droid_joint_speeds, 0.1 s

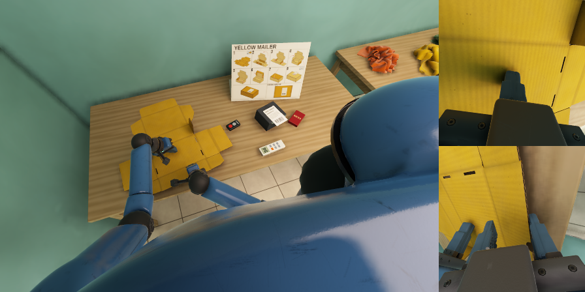R joints -41 -14 110 -22 -71 133, 403 -41 38, 54 0 -84, -84 0 -54, 51. L joints -14 18 72 24 -76 8, 564 5 20, 14 -44 -89, -8 -90 44, 0. Torso joints 724. Base. Camera 88 -27 831, 43 -20 -88, -42 -91 0

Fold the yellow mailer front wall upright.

[0.48, 0.33, 0.13, 0.69, -0.67, -0.65, 0.57, 0.00, 0.02, -0.06, 0.00, 0.04, -0.01, 1.00, -0.001, -0.003, 0.001, 0.00]
